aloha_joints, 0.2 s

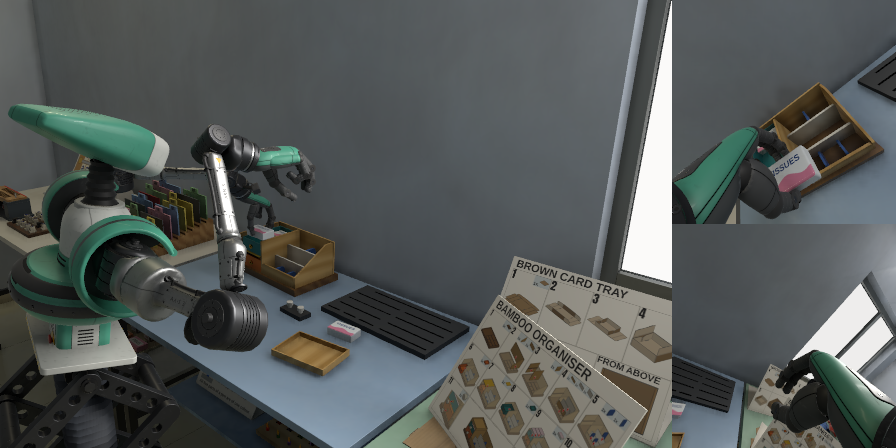R joints 79 73 -9 135 74 -98 46, 400 -268 1255, 50 0 -87, 87 1 50, 18, tips 15 30 124, 24 63 125, 7 63 125, -10 41 66, -21 39 59. L joints 102 68 -93 101 63 -67 54, 584 342 944, -1 0 -100, -97 -26 1, 45, tips 15 -15 124, 23 -75 125, 6 -75 125, -10 -42 56, -22 -42 51. Torso joints 217. Base. Camera -159 -1327 1605, 49 80 -33, 85 -52 1
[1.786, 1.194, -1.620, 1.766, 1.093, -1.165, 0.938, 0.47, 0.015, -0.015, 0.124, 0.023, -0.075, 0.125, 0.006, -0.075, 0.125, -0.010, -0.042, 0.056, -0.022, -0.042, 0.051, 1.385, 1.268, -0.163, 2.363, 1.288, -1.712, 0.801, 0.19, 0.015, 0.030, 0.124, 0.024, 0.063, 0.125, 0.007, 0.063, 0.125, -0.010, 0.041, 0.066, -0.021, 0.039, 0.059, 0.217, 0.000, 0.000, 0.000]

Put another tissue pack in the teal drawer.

[1.773, 1.169, -1.610, 1.576, 1.161, -1.089, 0.767, 0.31, 0.016, -0.026, 0.123, 0.023, -0.068, 0.124, 0.006, -0.071, 0.124, -0.010, -0.042, 0.056, -0.021, -0.041, 0.051, 1.386, 1.268, -0.164, 2.362, 1.288, -1.713, 0.800, 0.19, 0.015, 0.031, 0.124, 0.024, 0.064, 0.125, 0.007, 0.063, 0.125, -0.010, 0.041, 0.066, -0.021, 0.039, 0.059, 0.217, 0.000, 0.000, 0.000]
